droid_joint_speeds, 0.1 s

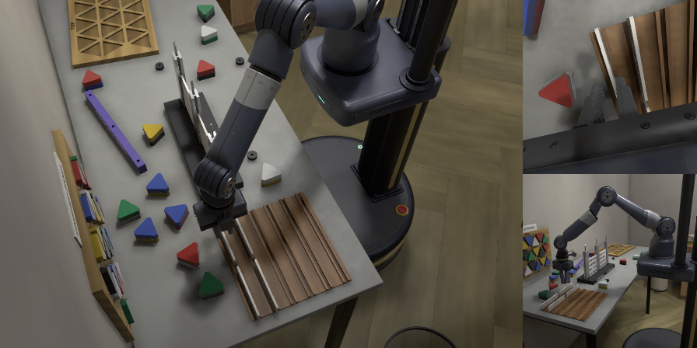R joints -33 68 60 0 53 -58, 538 317 77, -1 0 -100, -100 -2 1, 19. Torso joints 587. Base. Camera 676 913 1167, -21 -53 -82, -93 38 -1

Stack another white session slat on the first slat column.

[-0.02, 0.03, -0.02, 0.00, -0.02, 0.02, 0.83, 0.000, 0.000, 0.000, 0.00]
